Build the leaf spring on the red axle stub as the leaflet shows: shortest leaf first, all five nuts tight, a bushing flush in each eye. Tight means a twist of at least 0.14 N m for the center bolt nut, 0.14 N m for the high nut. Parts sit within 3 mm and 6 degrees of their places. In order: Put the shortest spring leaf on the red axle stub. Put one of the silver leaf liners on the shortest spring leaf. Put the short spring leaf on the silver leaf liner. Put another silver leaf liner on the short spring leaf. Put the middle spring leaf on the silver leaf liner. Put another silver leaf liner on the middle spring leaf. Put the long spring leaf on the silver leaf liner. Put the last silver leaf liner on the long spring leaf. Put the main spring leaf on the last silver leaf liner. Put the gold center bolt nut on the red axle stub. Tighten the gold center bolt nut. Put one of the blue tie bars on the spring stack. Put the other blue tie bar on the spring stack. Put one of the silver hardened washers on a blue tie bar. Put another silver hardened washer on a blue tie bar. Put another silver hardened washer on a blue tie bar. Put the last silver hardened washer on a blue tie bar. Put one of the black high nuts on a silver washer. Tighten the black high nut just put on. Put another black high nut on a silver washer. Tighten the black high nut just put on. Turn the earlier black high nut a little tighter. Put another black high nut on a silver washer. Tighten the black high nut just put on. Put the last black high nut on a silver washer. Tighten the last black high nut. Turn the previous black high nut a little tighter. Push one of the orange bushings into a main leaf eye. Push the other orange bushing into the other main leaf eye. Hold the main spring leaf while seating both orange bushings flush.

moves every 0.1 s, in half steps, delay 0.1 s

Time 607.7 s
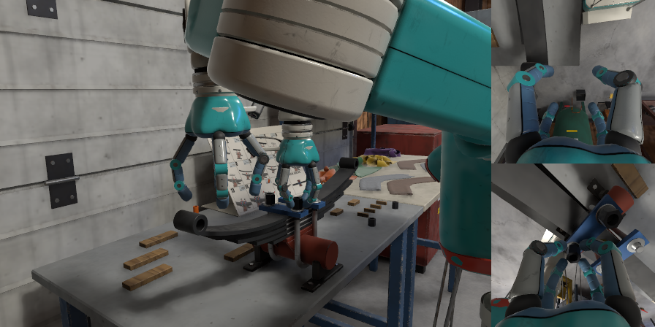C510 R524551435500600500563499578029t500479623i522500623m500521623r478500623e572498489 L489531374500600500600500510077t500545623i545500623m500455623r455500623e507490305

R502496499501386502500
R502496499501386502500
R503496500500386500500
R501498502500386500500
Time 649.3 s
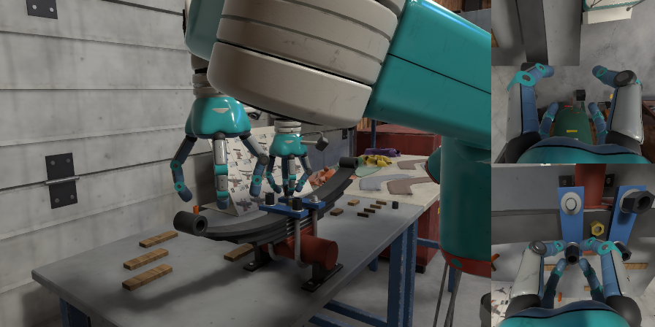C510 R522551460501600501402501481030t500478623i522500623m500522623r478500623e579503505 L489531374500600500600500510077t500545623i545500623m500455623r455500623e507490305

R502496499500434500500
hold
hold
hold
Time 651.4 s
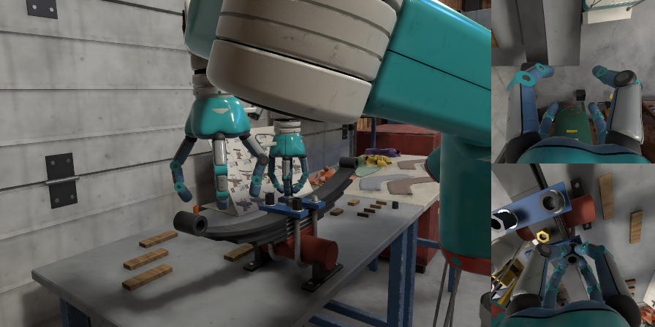C510 R522551460501600501542499591014t500486622i512500623m500514623r485500623e579503505 L489531374500600500600500509077t500545623i545500623m500455623r455500623e507490305

R502496496500618500500
R502496496501616502500
R502494496500616500500
R501494494500616500500e496504495
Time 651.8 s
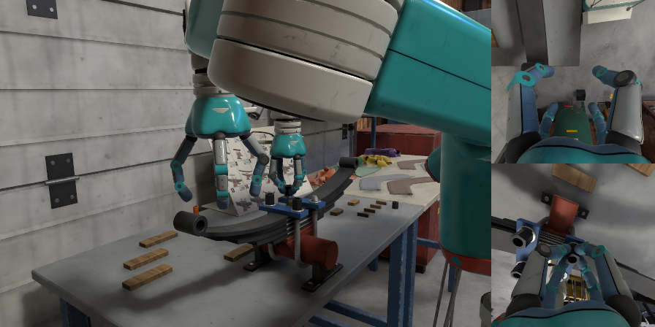C510 R522551460500600501597500523014t500486622i512500623m500514623r485500623e579503505 L489531374500600500600500509077t500545623i545500623m500455623r455500623e507490305

R501496494500616500500
R501494494500616500500i477501485r524501485
R499494496500616500500
R499494496501616502500
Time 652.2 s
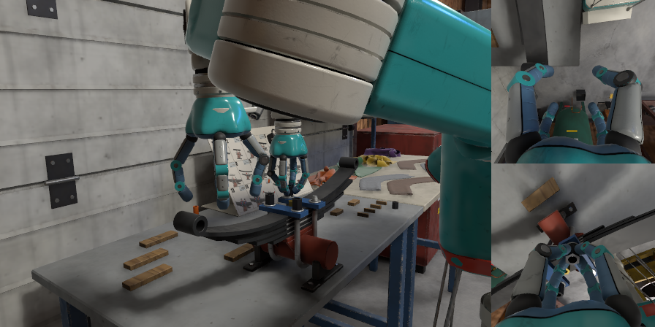C510 R523551460501600501586500449014t500486622i513500623m500514623r485500623e579504505 L490531374500600500600500509077t500545623i545500623m500455623r455500623e507490305

R499494496501616502500
R499494496500616500500e496506495
R499494498500616500500
R499494498500616500500i477501485m501476485r524501485
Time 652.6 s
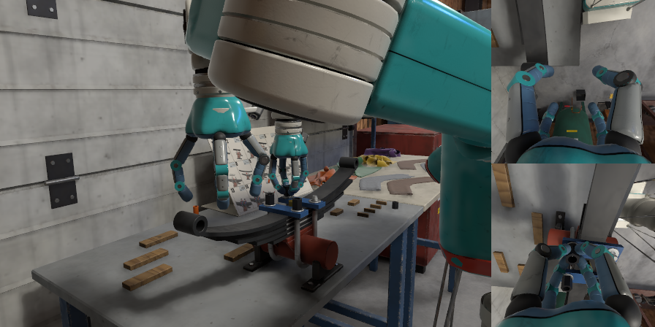C510 R523551460501600501514501401014t500486622i513500623m500514623r485500623e579504505 L490531374500600500600500509077t500545623i545500623m500455623r455500623e507490305

R499494498501608502500i477501485m501476485r524501485
R499494498501568502500i477501485m501476485r524501485
R499494498500524500500i477501485m501476485r524501485
Ri477501484m501477485r524501485
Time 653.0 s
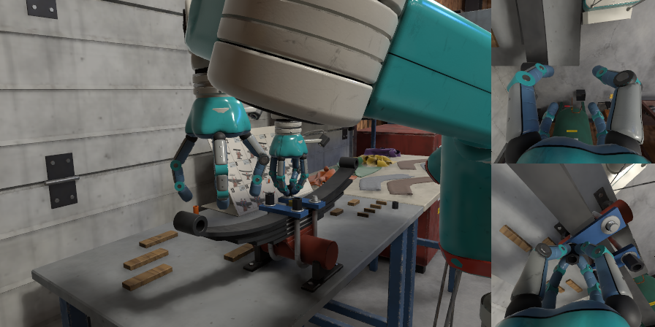C510 R523551460501600501445502416014t500486622i513500623m500514623r485500623e578505505 L489531374500600500600500510077t500545623i545500623m500455623r455500623e507490305

Ri477501484m501477485r524501485
Rt500512493i482501489m501482489r519501489
R500494500498494501500t500504498i493500497m500493497r507500497
R500494500498484501500t500499500i501500500m500501500r499500500
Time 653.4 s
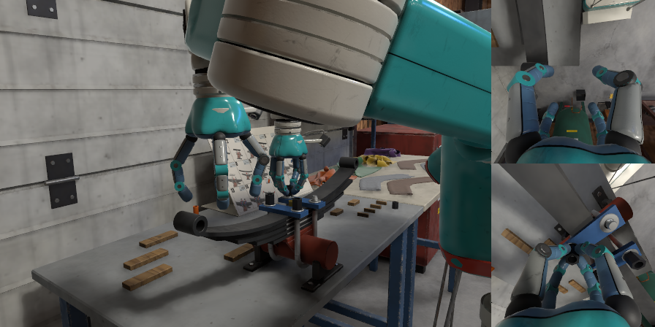C510 R523551460501600501444501417015t500486622i513500623m500514623r485500623e578505504 L489531374500600500600500510077t500545623i545500623m500455623r455500623e507490305

R500494500500468500500t500498500i502500500m500502500r498500500
R500496500500450500500t500497500i503500500m500503500r497500500
R499496498500422500500t500497500i503500500m500503500r496500500
R502496499500398500500t500495500i507500500m500505500r495500500
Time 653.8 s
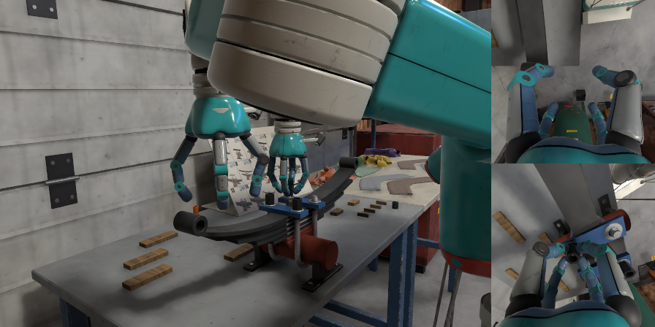C510 R522551460501600501481501402022t500482623i517500624m500518623r482500623e578504505 L489531374500600500600500510077t500545623i545500623m500455623r455500623e507490305

R502496499500388500500t500496500i505500499
R502498499498386501500t500498500
R502498499498386501500
R503496500500386500500i501500500
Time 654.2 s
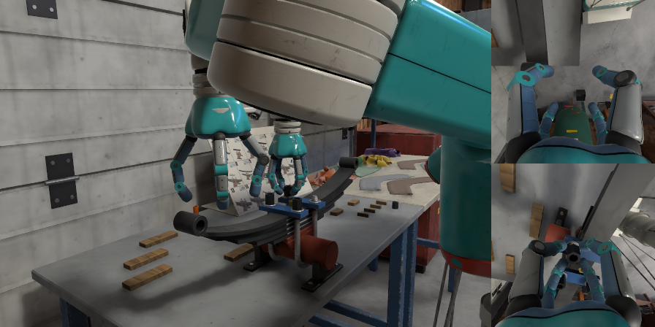C510 R522551460501600501553500415030t500478623i521500623m500521623r479500623e578504505 L489531374500600500600500510077t500545623i545500623m500455623r455500623e507490305

R502494499500386500500
R502496499500386500500
R502496499500386500500
R502496499498386501500
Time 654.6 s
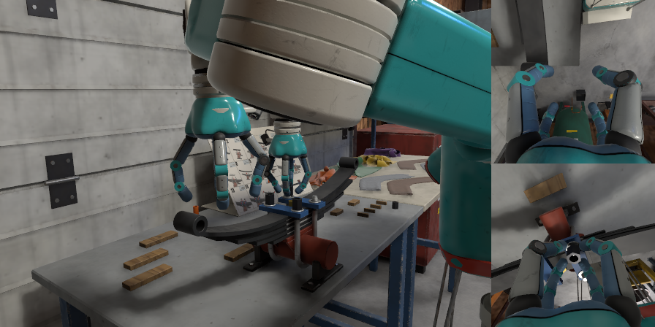C510 R522551460501600501599499486030t500478623i522500623m500522623r478500623e578503505 L489531374500600500600500510077t500545623i545500623m500455623r455500623e507490305

R502496499498388501500
R503496500500386500500
R501496502500386500500
R500496500500386500500
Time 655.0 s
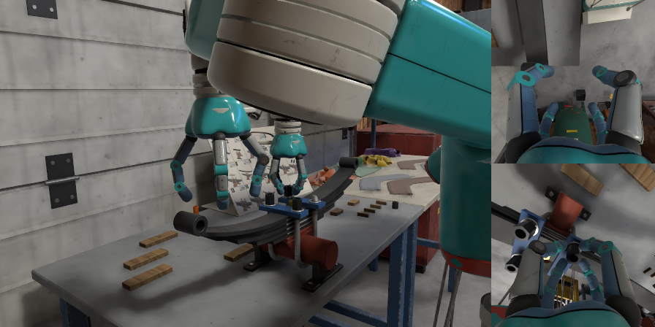C510 R522551460501600501574499567030t500478623i522500623m500522623r478500623e579503505 L489531374500600500600500510077t500545623i545500623m500455623r455500623e507490305

R502496499500388500500
R502496499500388500500
R502496499498386501500
R502496499497386500500
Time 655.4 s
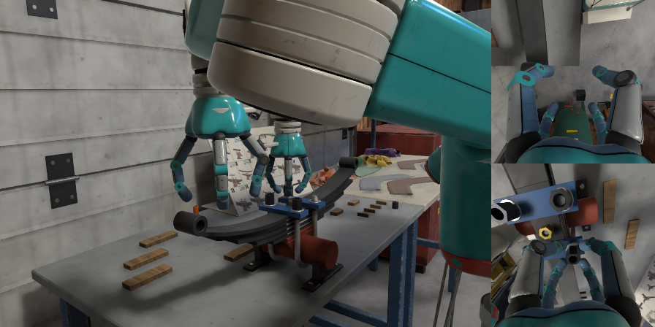C510 R522551460500600501498499600030t500478623i522500623m500522623r478500623e579502505 L489531374500600500600500510077t500545623i545500623m500455623r455500623e507490305

R502498499499386498500
R502498499500386500500
R502496499500386500500
R503494500500386500500
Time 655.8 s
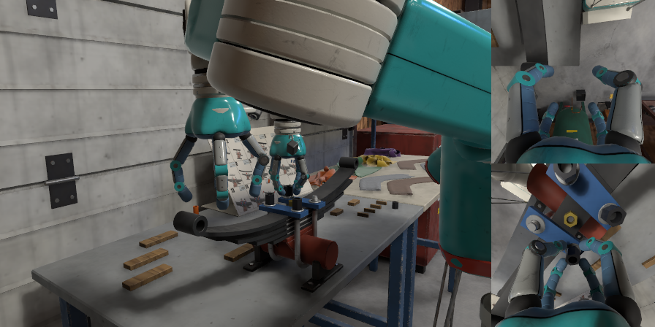C510 R522551460501600501422500563030t500478623i522500623m500522623r478500623e579502505 L489531374500600500600500510077t500545623i545500623m500455623r455500623e507490305

R502496499500388500500
R500496500500386500500
R500496500498386501500
R502496499498394501500
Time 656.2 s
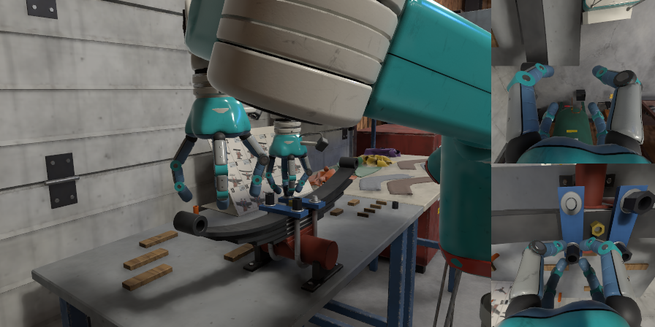C510 R522551460501600501402501481030t500478623i522500623m500522623r478500623e578502505 L489531374500600500600500510077t500545623i545500623m500455623r455500623e507490305

R502498499500434500500
R502496499500476500500
hold
hold
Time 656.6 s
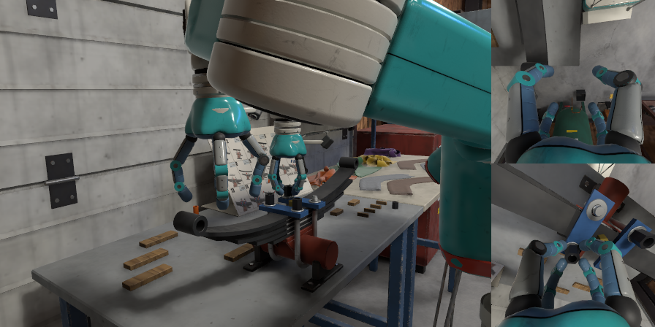C510 R522551460500600500417501444030t500478623i522500623m500522623r478500623e579502505 L489531374500600500600500510077t500545623i545500623m500455623r455500623e507490305

R502496499500504500500t500504500i496500500m500495500r505500500
R502498499502506499500m500494500
R502498499502514499500t500504500i495500500m500494500r505500500
R502496499500530500500t500504500i495500500m500494499r506500499e499506498
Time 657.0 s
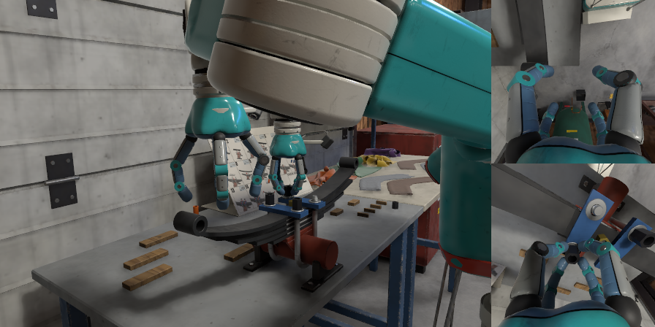C510 R522551460501600501414501449021t500482623i518500623m500517624r482500623e578502505 L489531374500600500600500510077t500545623i545500623m500455623r455500623e507490305

R503496500501564502500t500504500i495500500m500494499r506500499
R502496499501598502500t500501500i495500500m500494500r501500500
R502496499500612500500t500499500i497500500m500499500
R502498499500616500500t500507497i491500495m500490495r510500495
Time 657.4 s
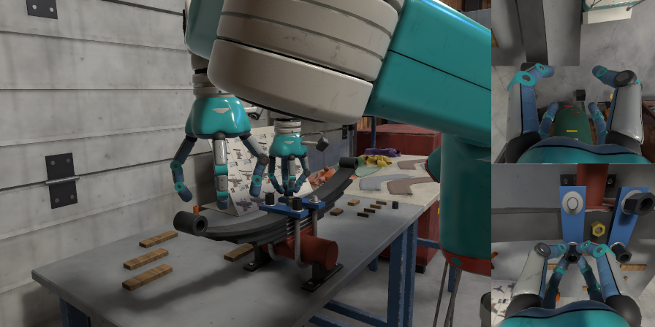C510 R522551460501600501400501501018t500483624i515500624m500514624r484500624e579503505 L489531374500600500600500510077t500545623i545500623m500455623r455500623e507490305

R502498499500618500500t500514493i484500490m500481488r520500489
R503496500500616500500t500518490i478500485m500475483r526500484
R503496500500616500500i479500487
R503496497501616502500t500515492i482500489m500478486r522500487e500506500
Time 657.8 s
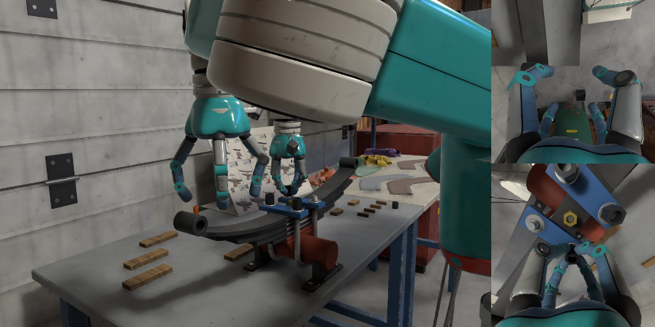C510 R522551460501600501437500578015t500485623i512500622m500513623r485500623e579503505 L489531374500600500600500509077t500545623i545500623m500455623r455500623e507490305

R503494497501616502500t500516491i480500488m500476485r524500485
R503496497500618500500
R503496497500616500500
R502494496500616500500m499476485
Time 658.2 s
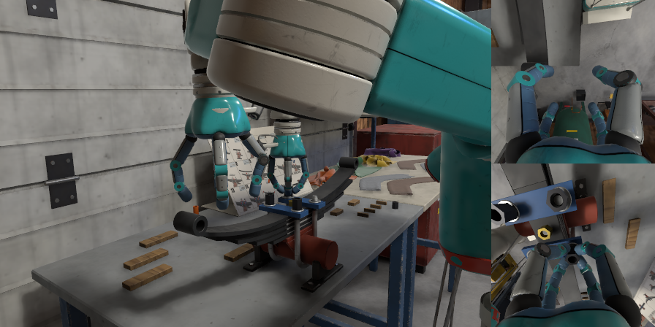C510 R522551460501600501532499595015t500485623i513500622m500513623r486500623e579503505 L489531374500600500600500510077t500545623i545500623m500455623r455500623e507490305

R502494496500616500500
R502494496500616500500
R502496496501618502500
R502496496501616502500i480500487m499476484
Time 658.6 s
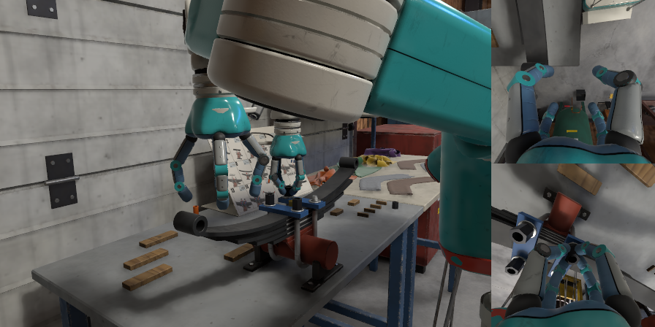C510 R522552460501600501589499545015t500485623i513500622m500513623r486500623e579503505 L489531374500600500600500509077t500545623i545500623m500455623r455500623e507490305

R499494496500616500500
R499494496500616500500
R499494496501616502500m499476484e497506497
R500494497501616502500m499476484
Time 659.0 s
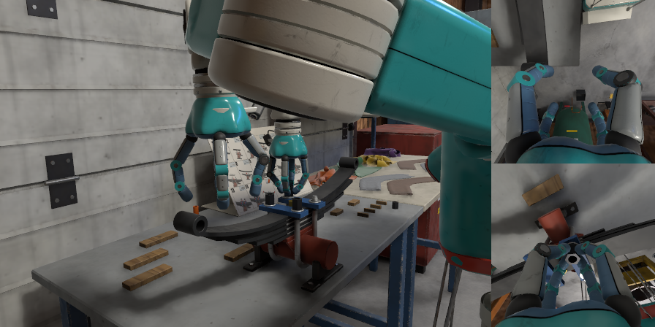C510 R523552460501600501586500449015t500485623i513500622m500513623r486500623e579504505 L490531374500600500600500509077t500545623i545500623m500455623r455500623e507490305

R500494497500616500500m499476484
R499494498500616500500m499476484
R499494498500616500500m498476484
R499494498501616502500m498476484
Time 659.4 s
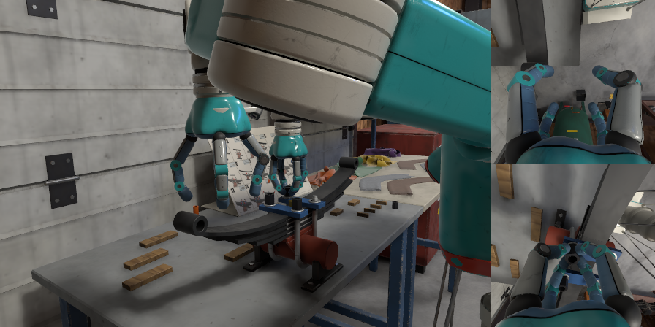C510 R523552460501600501526500403015t500485623i513500622m500513623r486500623e579504505 L489531374500600500600500510077t500545623i545500623m500455623r455500623e507490305

R499494498501616502500m498476484
R499494498500608500500m498476484
R500494500500568500500m498476484
R500494500500524500500m498476484
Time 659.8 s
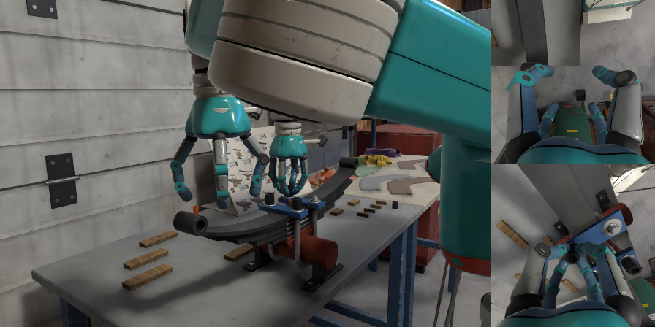C510 R522552460501600501448501415015t500485623i513500622m500513623r486500623e579505505 L489531374500600500600500510077t500545623i545500623m500455623r455500623e507490305

Rm498476484
Rm498476484
Rt500513493i484500491m498481489r518500490
R500494500500494500500t500504498i494500497m499493497r507500497
R500494500500486500500t500499500i501500500m500501500r499500500
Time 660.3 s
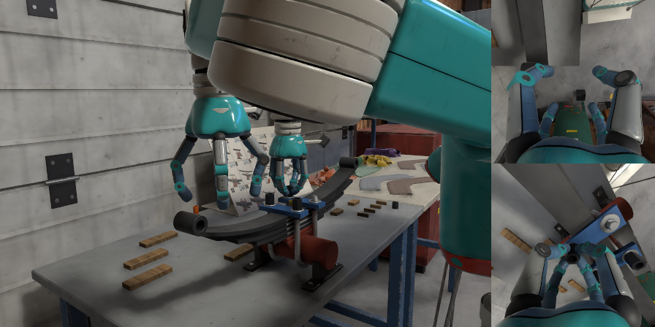C510 R522552460501600501445501417015t500485623i513500622m500513623r486500623e579505505 L489531374500600500600500510077t500545623i545500623m500455623r455500623e507490305

R502496499500470500500t500498500i502500500m500502500r498500500
R502496499500450500500t500497500i503500500m500503500r497500500
R502496499500424500500t500496500i503500500m500504500r496500500
R503496500500404500500i506500500m500506500r495500500
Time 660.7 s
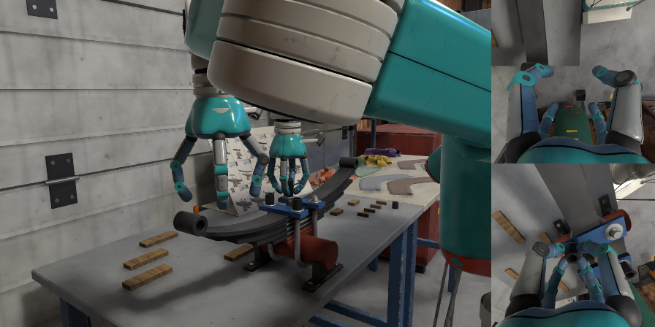C510 R522551460501600501472501404021t500482623i517500623m500516623r483500623e579504505 L489531374500600500600500510077t500545623i545500623m500455623r455500623e507490305

R503496500500398500500
R502496499498396501500t500499500
R502498499498394501500t500499500i501500500r499500500
R502498499500394500500e499504498
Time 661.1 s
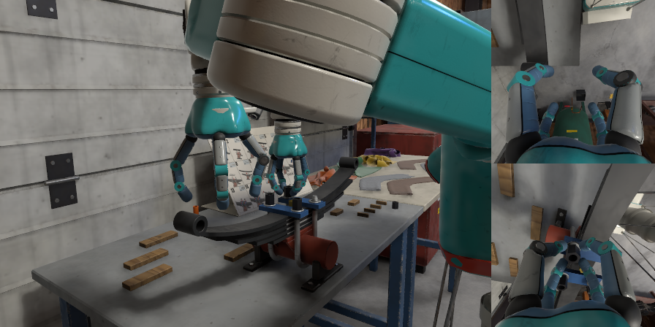C510 R522551460500600501548500412029t500479623i522500623m500521623r478500623e579504505 L489531374500600500600500510077t500545623i545500623m500455623r455500623e507490305

R500496500500396500500
R502496499500396500500
R503496500500394500500
R503496500500394500500
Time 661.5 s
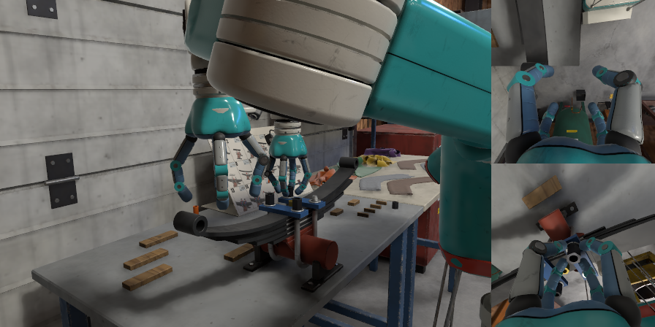C510 R523552460501600501599499483030t500478623i522500623m500522623r478500623e579504505 L489531374500600500600500510077t500545623i545500623m500455623r455500623e507490305

R500496500498396501500
R502496499498396501500
R502496499500396500500
R502496499500402500500
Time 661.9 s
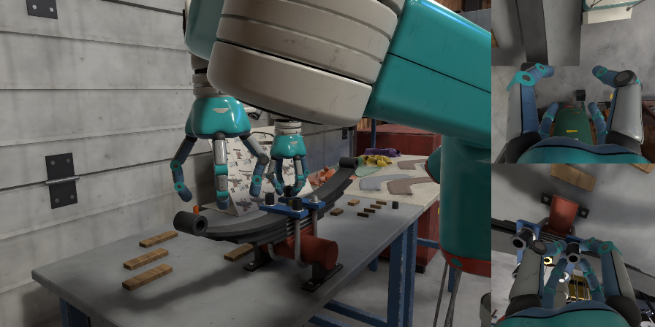C510 R522551460501600501581499559030t500478623i522500623m500522623r478500623e579503505 L489531374500600500600500510077t500545623i545500623m500455623r455500623e507490305

R502496499500438500500
hold
hold
hold
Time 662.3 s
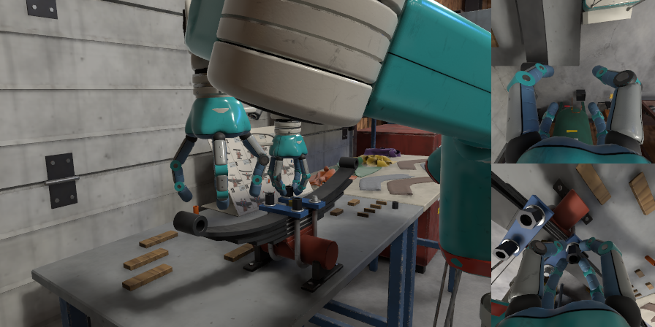C510 R522551460501600501562499579030t500478623i522500623m500522623r478500623e579503505 L489531374500600500600500510077t500545623i545500623m500455623r455500623e507490305

R502496499500502500500t500505500i495500500m500494500r505500500
R502496499500506500500
R502496499500514500500t500505500i495500500m500494500r506500500
R502496499500528500500t500505500i495500500m500494500r506500500
R502496499500562500500t500505500i495500500m500499499r506500500
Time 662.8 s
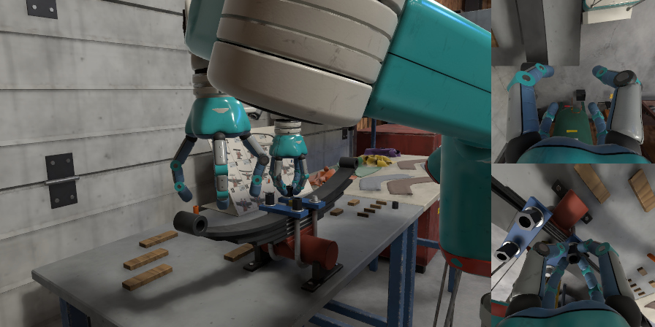C510 R522551460501600501566499575021t500483623i517500623m500517624r483500623e579503505 L489531374500600500600500510077t500545623i545500623m500455623r455500623e507490305

R502498499501594502500t500500499i495500500r506500500
R500498500501608502500t500504498i495500497m500492497r506500497e499508498
R503498500500610500500t500510495i486500492m500483492r515500491
R503498500500610500500t500516492i478500486m500476487r523500485
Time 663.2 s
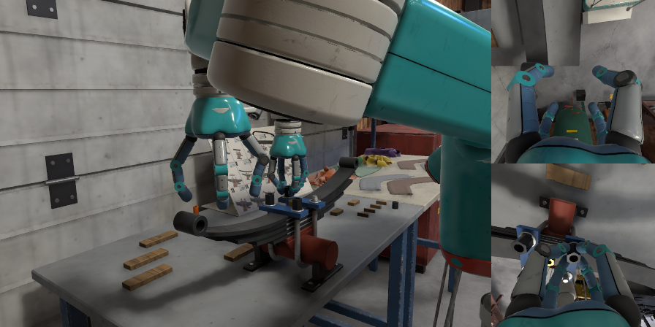C510 R522551460500600501598500522018t500485623i515500624m500516623r486500625e579504505 L489531374500600500600500510077t500545623i545500623m500455623r455500623e507490305

R502496499500612500500t500517490i476500484m500475484r525500483
R502496499500612500500i476500485m500476485
R502496499500610500500t500516491r524500484
R502496499502610499500
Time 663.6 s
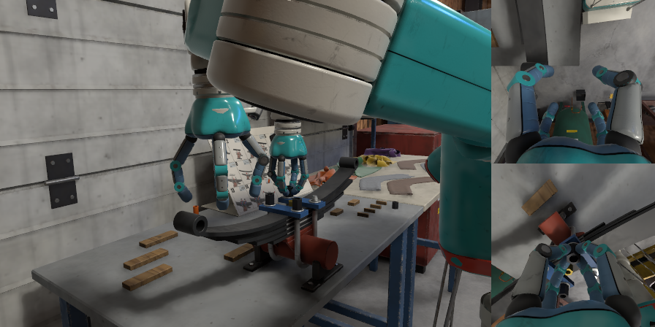C510 R522552460500600501581500442014t500486623i514500623m500514623r487500623e579504505 L489531374500600500600500510077t500545623i545500623m500455623r455500623e507490305

R502496499502610499500
R503496497500610500500
R503496497500610500500
R503496497500610500500
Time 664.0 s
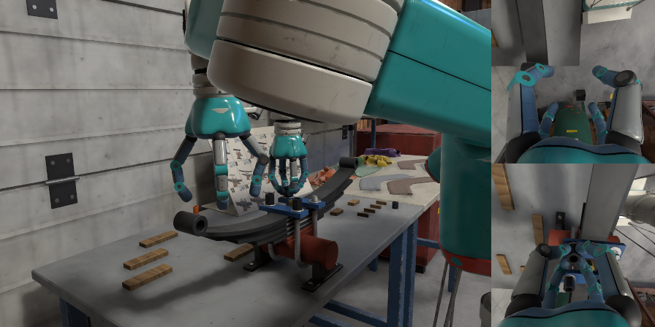C510 R522552460501600501510501401014t500486623i514500623m500514623r487500623e579504505 L489531374500600500600500509077t500545623i545500623m500455623r455500623e507490305

R503496497500602500500e499508498
R503496497500564500500
hold
hold
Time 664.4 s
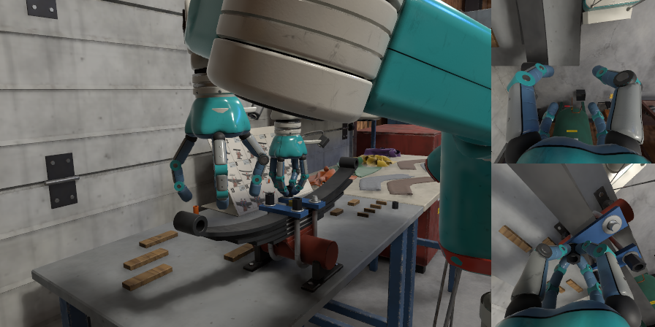C510 R522552460500600501444501417014t500486623i514500623m500514623r487500623e579505505 L489531374500600500600500510077t500545623i545500623m500455623r455500623e507490305

R503494497500500500500
hold
Rt500512494i482500490m500482491r519500489
Rt500504498i493500497m500493497r507500497
Rt500499500i501500500m500501500r499500500
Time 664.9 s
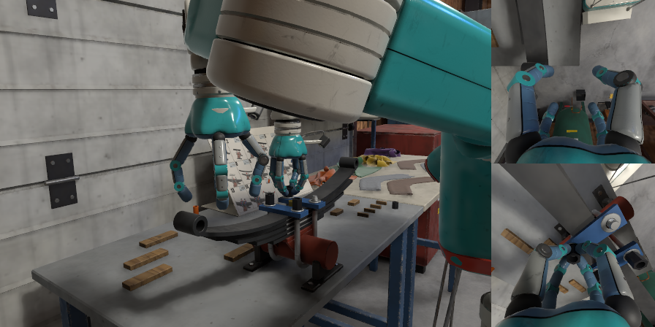C510 R522552460501600501443501418015t500486623i514500623m500514623r486500623e579505505 L489531374500600500600500509077t500545623i545500623m500455623r455500623e507490305

Rt500498500i502500500m500502500r498500500
R502496499t500497499i503500499m500503499r497500499
Rt500496499i504500499m500504499r497500499
Rt500495500i505500500m500505500r494500499
Rr495500500
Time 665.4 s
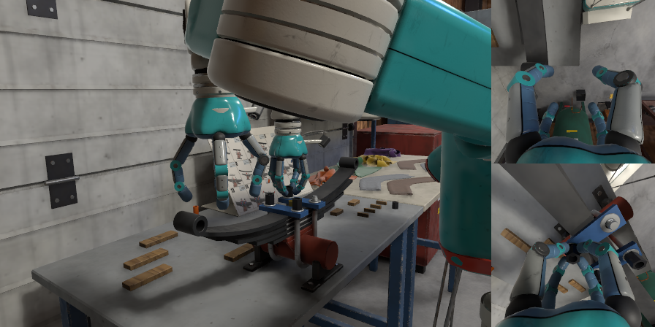C510 R522552460501600501443501418022t500482622i517500622m500517623r483500623e579505505 L489531374500600500600500510077t500545623i545500623m500455623r455500623e507490305

R502492499
R504474502
R515452511500496500500
R540442537500490500500
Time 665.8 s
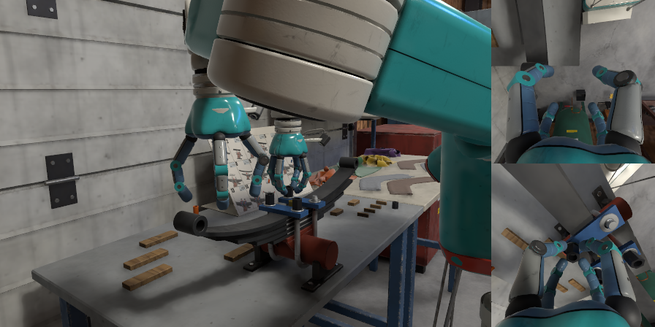C510 R523550460501600501443501418029t500479623i521500623m500521623r478500623e579504505 L489531374500600500600500509077t500545623i545500623m500455623r455500623e507490305

R569444562500486500500e555458574
R586456577500482500500e574462584
R590466581500482500500e590464584
R593474582500482500500e596468576
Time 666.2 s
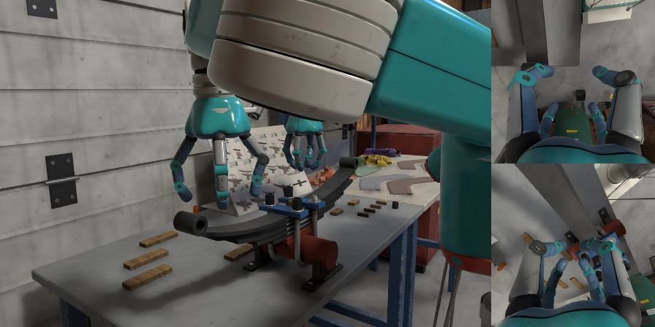C510 R536539472500600501452501412029t500479623i521500623m500521623r478500623e590497519 L489531374500600500600500509077t500545623i545500623m500455623r455500623e507490305

R594474583500480500500e601476567
R594476583500482497500
R593480584500482497500
R593486584500482500500
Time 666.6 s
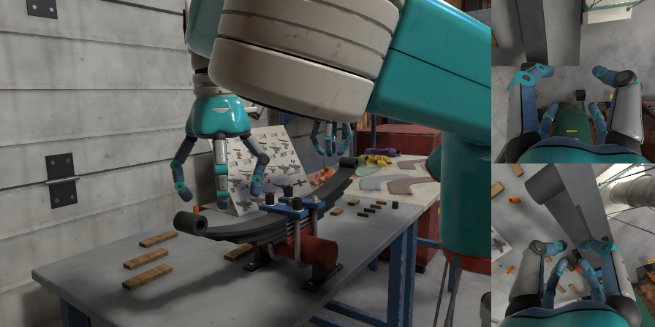C510 R556534491500600501465500406029t500479623i521500623m500521623r478500623e613491535 L490531374500600500600500510077t500545623i545500623m500455623r455500623e507490305

R593494582500482500500
R590510581502482499500
R589528580502482499500
R585548575500480500500
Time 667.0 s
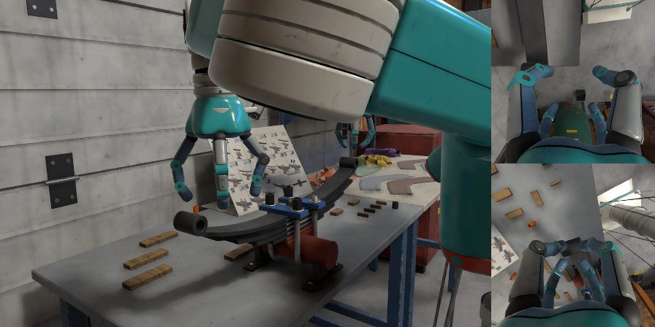C510 R578535512500600501480501402029t500479623i521500623m500521623r478500623e647491542 L490531374500600500600500509077t500545623i545500623m500455623r455500623e507490305

R578562570500480500500
R576570567502482499500
R573572567502482499500
R573572567500482500500
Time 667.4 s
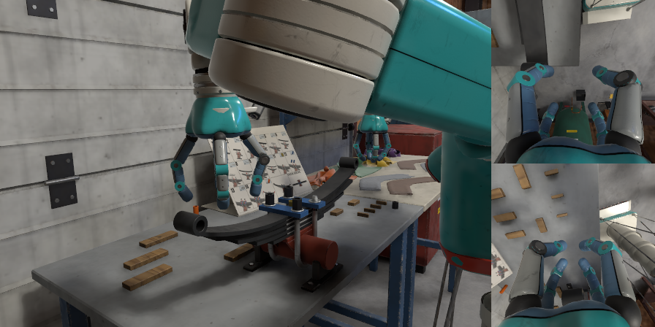C510 R594548526500600500493500400029t500479623i521500623m500521623r478500623e665491540 L490531374500600500600500510077t500545623i545500623m500455623r455500623e507490305

R575572566500482500500
R575572566500482500500
R572570565500482500500
R564562559502484499500
